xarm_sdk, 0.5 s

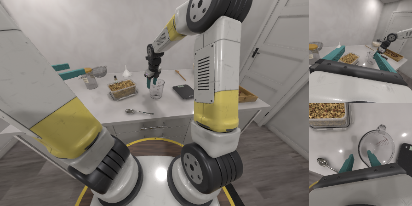R 640 31 145, 30 11 -95, 69 -71 14, 50. L 413 378 346, 88 -46 -9, -47 -88 -3, 110. Camera -51 2 515, 79 1 -62, 1 -100 0
right.set_servo_cartesian([640.2, 31.2, 145.5, 171.6, -16.7, 46.8])
right.set_gripper_position(390)
left.set_servo_cartesian([412.9, 378.1, 345.9, -161.4, -84.7, -46.3])
left.set_gripper_position(850)

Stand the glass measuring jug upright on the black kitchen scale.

right.set_servo_cartesian([654.1, 36.9, 101.5, 171.6, -16.7, 46.8])
left.set_servo_cartesian([412.8, 378.4, 345.8, -160.6, -84.7, -47.1])
